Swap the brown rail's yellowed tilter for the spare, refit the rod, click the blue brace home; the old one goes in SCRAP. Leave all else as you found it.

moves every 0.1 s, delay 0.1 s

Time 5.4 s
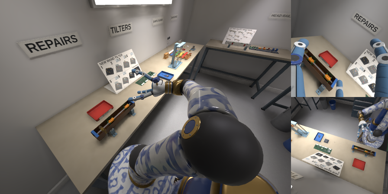C543 R487576348402514516515496599142t500418647i571541647m429541647e527537266 E445544

hold
R500499500t500506500i495497500m505497500
R500497500t500512500i490494500m510494500
R500496500t500511500i490494500m510494500
Rt500509499i491495499m509495499
Rt500506500i491495500m509495500
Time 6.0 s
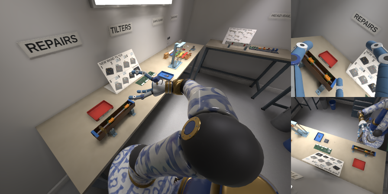C543 R487575348402514516516496599126t500429647i561535647m439535647e527537265 E445544

Rt500505500i490495500m510495500
Rt500506500i490494500m510494500
Rt500507500i490494500m510494500 B500499500
Rt500508500i490494500m510494500 B499494500
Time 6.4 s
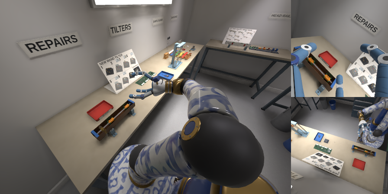C543 R487575348402514516516496599104t500437647i550529647m450529647e527537265 E445544

Rt500508500i490494500m510494500 B499488500
Rt500508500i490494500m510494500 B498481500
Rt500508500i490494500m510494500 B497474501
Rt500508500i489494500m511494500 B496468501
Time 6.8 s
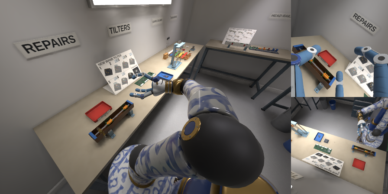C543 R487575348402514516516496599079t500447647i538522647m462522647e527537265 E445544

Rt500511500i489494500m511494500 B496463501
Rt500512500i489494500m511494500 B495459500
Rt500512500i495497500m505497500 B495455500
Rt500512500i495497500m505497500 B494452501
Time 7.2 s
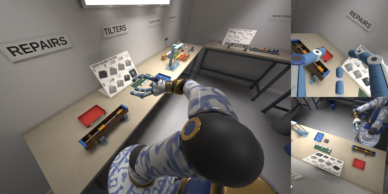C543 R487575348402514516516496599051t500459647i526515647m474515647e527537265 E445544

Rt500513500 B494449501
Rt500504499i493496498m507496498 B494447501
Rt500514494i480488490m520488490 B494446501
Rt500502499i498499499m502499499 B494446501
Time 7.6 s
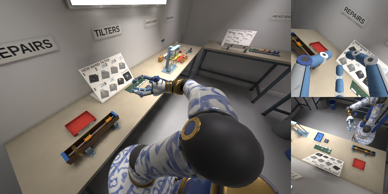C543 R487575348402514516516496599033t500473647i520512647m480512647e527537265 E445544

Rt500511497i490494495m510494495 B494448500
Rt500497503i510506505m490506505 B494450500
B494452501
B495455501
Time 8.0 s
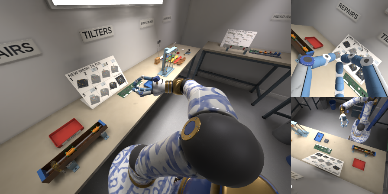C543 R487575348402514516516496599013t500481644i511506643m489506643e527537265 E445544

B496459501
Ri502501500m498501500 B496465501
B496470500
B497476500
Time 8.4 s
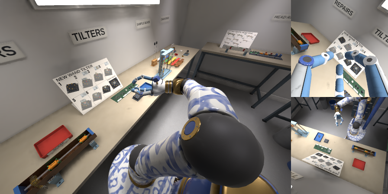C543 R487575348402514516516496599030t500477646i520511647m480511647e527537265 E445544

B498482500
B499489501
hold
hold
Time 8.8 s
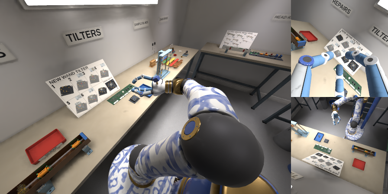C543 R487575348402514516515496599031t500476647i520512647m480512647e527537265 E445544

hold
E508500
E531501
E565503
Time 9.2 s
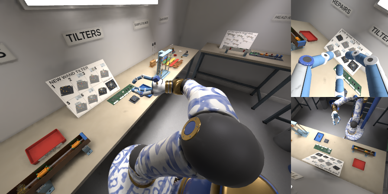C543 R488575348402514516516496599031t500476647i520512647m480512647e527537265 E445544

E598504
E620505
E625505
E612505
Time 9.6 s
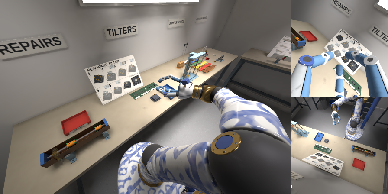C544 R527575347413514547547496588031t500476647i520512647m480512647e537537255 E464545

E583503
hold
hold
hold
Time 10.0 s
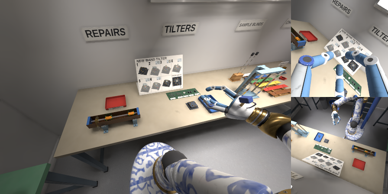C545 R570574327438514578578496562031t500476647i520512647m480512647e544537239 E487546

hold
hold
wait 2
R499500501
R496502503497498501500
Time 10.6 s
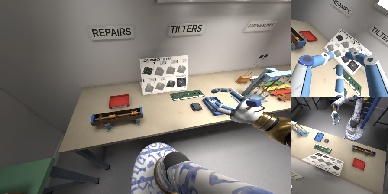C545 R573574326440514579580496561031t500476647i520512647m480512647e544537238 E489546

R490507508491496503500e504499505
R482512514485493504500e506499507
R473517518478490505500e508498511
R465522521472489505500e509496516
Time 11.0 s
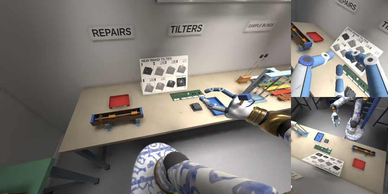C545 R567578330434523572575509566031t500476647i520512647m480512647e545536240 E489546

R460526522466489503500e508495519
R455528521463490499500e507495521
R452530519461492495500e505496523
R450530516461495490500e503495524
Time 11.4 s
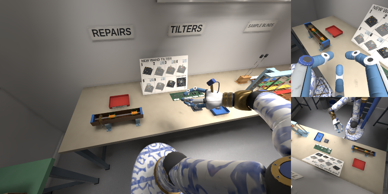C545 R549590337424550542564543563031t500476647i520512647m480512647e549534247 E489546

R450529513463498485500e501495525
R451526511468501481500e498496524
R453523509474503478500e495497523
R455519509480505477500e493497521
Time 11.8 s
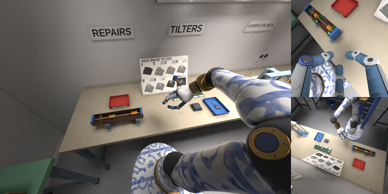C545 R528603341439579508575554539031t500476647i520512647m480512647e549532258 E489546

R456515508487507477500e492497518
R458512507493507479500e491498515
R460508505498507482500e491499512
R464505504501506486500e491499509
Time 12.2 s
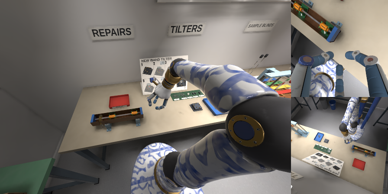C545 R511609344468595497591532525031t500476647i520512647m480512647e545531267 E489546

R470503502502505490500e493499506
R477502501503504493500e495499504
R485501501502502496500e497500502
R493500500e499500501
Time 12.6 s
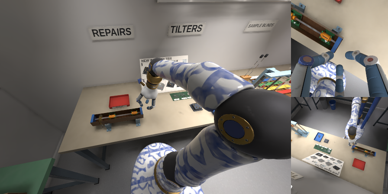C545 R499611345481598502596518519031t500476647i520512647m480512647e541531270 E489546

Re501500500
hold
hold
hold
hold
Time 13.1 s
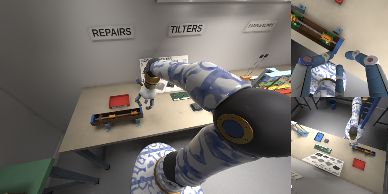C545 R498611345482598502596518519031t500476647i520512647m480512647e541531270 E489546

hold
R501499500
hold
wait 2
R497509501501500500500
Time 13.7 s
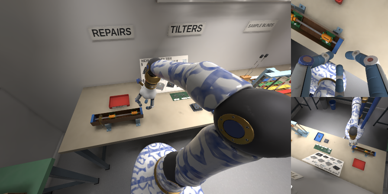C545 R499611345481598502596518519031t500476647i520512647m480512647e541531270 E489546

R493519502
R490526502501500500500
R491527502
R494524501501500500500
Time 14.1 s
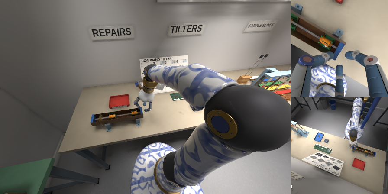C545 R496619345482598503596517520031t500476647i520512647m480512647e538530272 E489546

R497519501
R499516500
R500513500
R500508500
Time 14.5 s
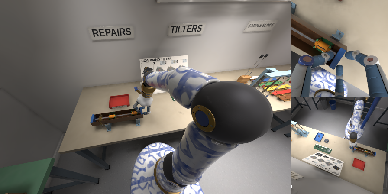C545 R494627346482598504597517520031t500476647i520512647m480512647e533530275 E489546

hold
R500500500
Rt500503500i498499500m502499500
Rt500505500i496498500m504498500
Rt500505500
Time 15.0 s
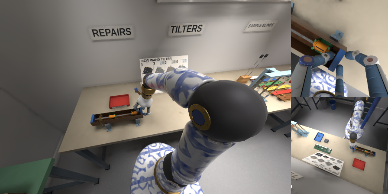C545 R494628346482598504597517520029t500478647i520511647m480511647e532530275 E489546

Rt500505500i496497500m504497500
Rt500505500i496497500m504497500
Rt500499500i496497500m504497500
Rt500499500i495498500m505497500
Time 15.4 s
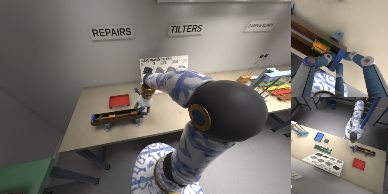C545 R494628346482598504597517520019t500482647i515508647m485509647e532530275 E489546

Ri499500500m505497500
Rm506497499
Rm506496499
Rm506496499
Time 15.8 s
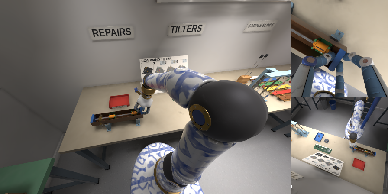C545 R494628346482598504597517520017t500481647i513508647m489507648e532530275 E489546

Rm506496499
Rm507495498
Rt500513494i485491492m516489489
Rt500524487i472484480m528482476
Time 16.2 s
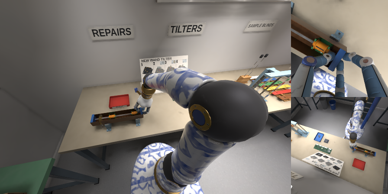C545 R494628346482598504597517520014t500481647i513508647m492507648e532530275 E489546

Rt500532479i467480469m534478463
Ri471481471m532478466
Rt500530481i471481472
hold
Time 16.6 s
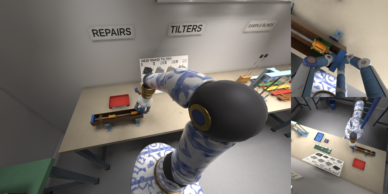C545 R495628346482598504597517520006t500485645i506507644m496507646e531530275 E489546

hold
R501497500500500499500t500528482
R502494500501500497500
R503488501501500494500
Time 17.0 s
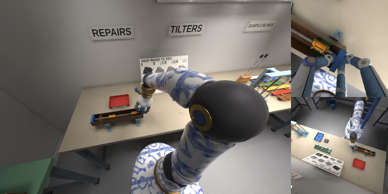C545 R495627346483599504597516519005t500485645i506506644m497507645e532530275 E489546

R506484501501500492500
R517489502501500494500
R528498502501500497500
R535508500
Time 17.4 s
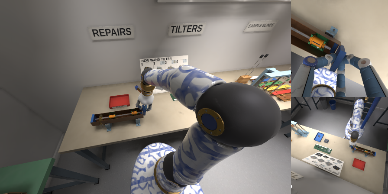C545 R500623347492599506598507520005t500485645i506506644m497506645e534530273 E489546

R533515497
R524525496
R513531497
R505530499
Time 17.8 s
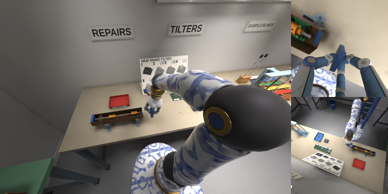C545 R512631346492599506598507520005t500485645i506506644m497506645e537530272 E489546

R502523500
R500513500
hold
R500500500
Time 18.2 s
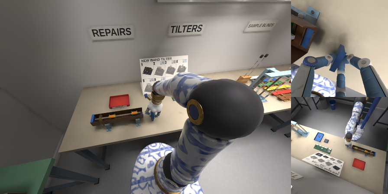C545 R512639346492600506598506520005t500485645i506506644m497506645e531531276 E489546

hold
R500500500
R499502500498500497500
R499504500495500495500
R499504501496500495500
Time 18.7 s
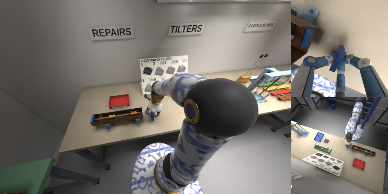C545 R512640346495600504598504520005t500485645i506506644m497506645e530531277 E489546

R500504500498500497500
R501504500
R500504500
R500504500
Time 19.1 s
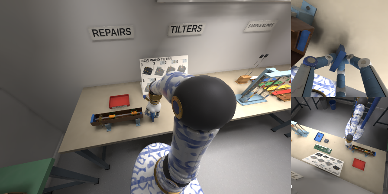C545 R513641346499600501598501520005t500485645i506506644m497506645e525531280 E489546

R500500500
hold
hold
hold
hold
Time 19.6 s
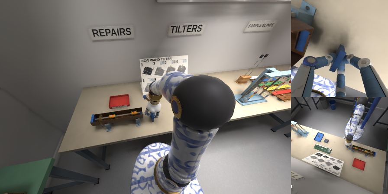C545 R512642346499600501598501520005t500485645i506506644m497506645e525531280 E489546

hold
Rt500524486i476484479m526481475
Rt500509496i490493494m511492493
Rt500499500i500500501m499500500
R501499500t500499500i501501500
R502498500t500501499i499500499m501499499
R502495500t500501499i500499499m501499499
R501492500t500498499i502501499m499501499
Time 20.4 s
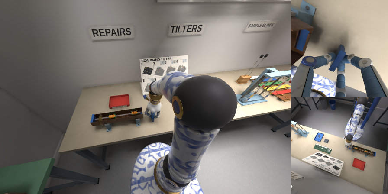C545 R513641346499600501598501520010t500482646i508508644m495508646e525531280 E489546

R500491500t500492500i508504501m489504500
R500489500500499500500t500490500i510504502m487505500
R500481500500495499500t500494501i509503502m488503501
R499471500500490499500t500500501
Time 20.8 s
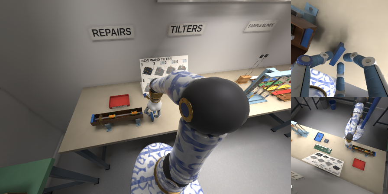C545 R513637346499600501598501521027t500473646i516511645m485511646e528531278 E489546

R494463499500484499500t500503501i503501501
R488459498500478499500t500501500i500499501m501498500
R476465497501472498500t500506500i497498501m504497500
R464477496501468498500i496497500
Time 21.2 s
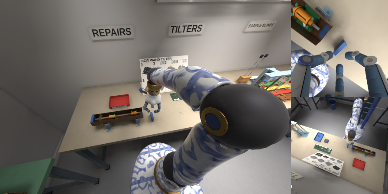C545 R509621345500600502589499545030t500475647i519511647m482511646e536530273 E489546

R455489495501466498500t500505500i495497500m504498500
R451496495502465499500t500505500i496497500m504498500
R449498495502465499500t500505500i497498500
R449499494502465499500t500507497i491495496m509495496
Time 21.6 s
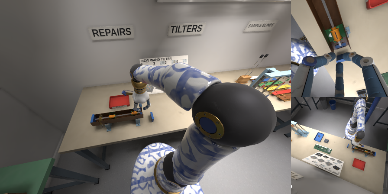C545 R491617343501600505557495582017t500482647i514508647m486508647e533530273 E489546

R449499494502465499500t500502500i499500500m501499500
R450499494502465500500
R452499495502466500500
R456500495502469500500m498501501
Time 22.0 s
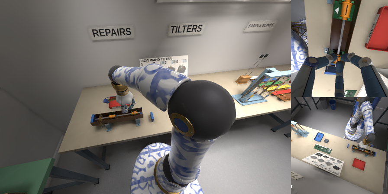C545 R470616341500600508510492599011t500485647i512507646m489506646e523531276 E489546

R467504496501477500500
R480509498501486500500
R492508499501494500500
R498504499
